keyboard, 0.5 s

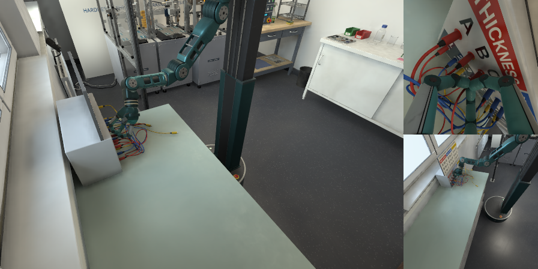R -382 664 775, -54 78 -31, -77 -32 56, 1, tips 0 -10 137, 5 3 133, -9 5 138. Base. Camera 792, 1 64 76, 100 -2 0

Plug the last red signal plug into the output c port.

> d2 w1 x1 thumb 0 0 1
